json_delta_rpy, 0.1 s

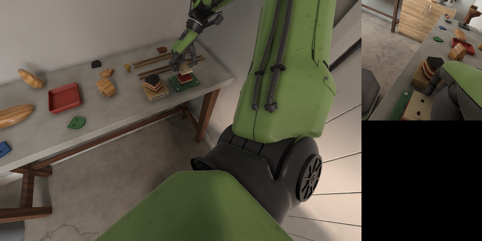R 451 -349 65, -24 6 -97, 22 98 1, 28, tips 16 18 107, 16 76 108, 6 45 62, -10 43 56. Base. Camera 103 -43 427, 40 -33 -86, -63 -78 0

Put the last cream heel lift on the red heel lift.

{"arm": {"position": {"x": 0.0, "y": 0.1, "z": -2.0}, "grip": 0.13}}
